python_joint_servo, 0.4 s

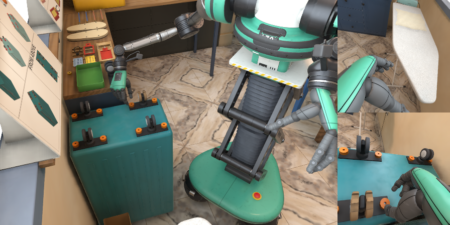R joints -22 39 33 82 85 -72 -57, 297 -504 763, -10 23 -97, 93 38 0, 20, tips 15 23 124, 15 71 125, 6 44 75, -10 40 66, -22 40 60. L joints 70 65 -57 135 -136 97 -34, 483 211 1109, 59 -40 -70, -36 -91 21, 96, tips 15 12 123, 21 -106 124, 4 -106 125, -13 -107 122, -28 -104 102. Torso joints 298. Base. Camera 944 232 1568, -58 -45 -68, -60 80 -2
right.servo_j([-0.377, 0.686, 0.584, 1.435, 1.491, -1.258, -1.002])
right.gripper.move(0.020)
right.move_thumb(0.015, 0.023, 0.124)
right.move_index(0.015, 0.071, 0.125)
right.move_middle(0.006, 0.044, 0.075)
right.move_ring(-0.010, 0.040, 0.066)
right.move_little(-0.022, 0.040, 0.060)
left.servo_j([1.226, 1.143, -0.999, 2.360, -2.375, 1.686, -0.601])
left.gripper.move(0.096)
left.move_thumb(0.015, 0.012, 0.123)
left.move_index(0.021, -0.106, 0.124)
left.move_middle(0.004, -0.106, 0.125)
left.move_ring(-0.013, -0.107, 0.122)
left.move_little(-0.028, -0.104, 0.102)
torso.move(0.298)
base.move(0.000, 0.000, 0.000)

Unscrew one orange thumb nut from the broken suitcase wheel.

right.servo_j([-0.395, 0.670, 0.592, 1.439, 1.491, -1.253, -1.018])
right.move_ring(-0.010, 0.040, 0.067)
right.move_little(-0.021, 0.040, 0.060)
